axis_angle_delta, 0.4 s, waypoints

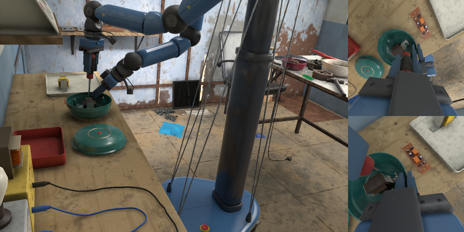R 531 -178 857, 65 -29 -71, -42 -91 -2, 11. L 553 -145 980, 8 -2 -100, -72 -70 -5, 30. Base. Camera 710 1100 1350, -36 -84 -41, -93 36 8

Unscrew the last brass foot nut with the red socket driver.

right position: 0.0 -0.1 0.0; rotation: -0.73 0.68 -0.10 0.8; gripper: 0.0
left position: 1.2 -0.3 -0.1; rotation: 0.01 0.25 0.97 15.8; gripper: 0.0
base: 0.0 0.0 0.0
